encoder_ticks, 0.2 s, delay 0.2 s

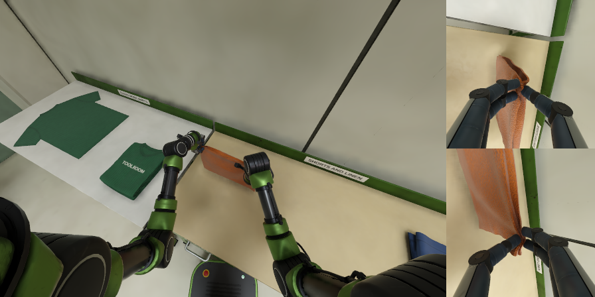R joints -21 3 110 -2 -107 43, 553 -116 1104, 67 -24 -70, 63 -31 71, 0, tips 0 -8 144, 12 9 148, -12 10 147. L joints 1 9 96 34 -43 145, 672 163 1102, 43 -19 -88, 81 -34 47, 2, tips 0 9 145, 12 -9 145, -12 -11 145. Torso joints 839. Base. Head 4 53. Camera 109 6 1837, 60 5 -80, 8 -100 0
1814,2088,3301,2029,826,2540,0,0,-8,144,12,9,148,-12,10,147,2061,2146,3141,2433,1554,3695,2,0,9,145,12,-9,145,-12,-11,145,839,0,0,2048,2098,2649

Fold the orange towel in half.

1793,2051,3276,2045,870,2562,0,0,16,131,12,-15,135,-12,-11,136,2077,2098,3126,2499,1600,3613,0,0,-15,131,12,7,138,-12,8,137,839,0,0,2048,2098,2649
